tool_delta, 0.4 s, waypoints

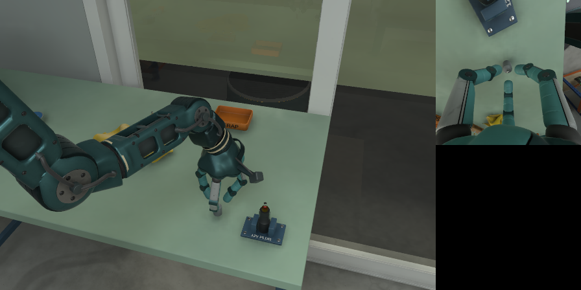R -19 660 634, -10 99 -3, -94 -10 -32, 28, tips 0 -22 152, 19 11 153, -20 11 152. Base. Camera 708, -2 62 78, 100 3 0

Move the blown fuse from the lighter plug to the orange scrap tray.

R521487435500500500501t500500500i501500500m499501500
